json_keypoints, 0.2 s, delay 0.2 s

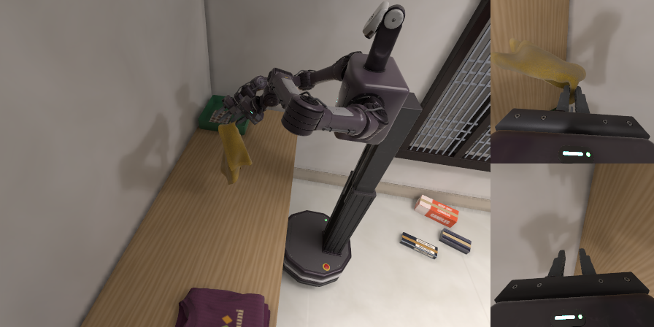R 708 -102 351, 70 36 -61, -60 -16 -78, 27. L 560 120 500, 71 0 -70, 70 0 71, 10. Base. Camera 338 998 1145, 13 -70 -70, -98 -21 2
{"right": {"points": [623.1, -145.2, 424.8, 721.6, -97.9, 369.8, 693.5, -105.4, 333.0]}, "left": {"points": [474.7, 119.8, 585.0, 570.4, 119.6, 511.0, 549.4, 119.6, 489.9]}, "base": [0.0, 0.0, 0.000]}

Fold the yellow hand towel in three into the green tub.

{"right": {"points": [624.7, -146.0, 424.1, 723.1, -98.7, 369.1, 694.9, -106.1, 332.3]}, "left": {"points": [476.2, 118.5, 584.3, 570.4, 118.5, 508.8, 552.4, 118.5, 490.7]}}
